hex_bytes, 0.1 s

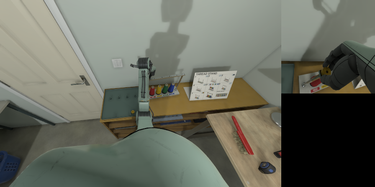R 63 583 600, 0 100 0, 49 0 87, 22, tips 19 32 148, 31 72 150, 9 74 150, -13 52 67. Base. Head 24 54. Camera 865, 0 81 59, 100 0 0

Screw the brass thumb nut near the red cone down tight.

8047FE8007FC7FE768F1B800800800800800800800800800800800800800800800800800
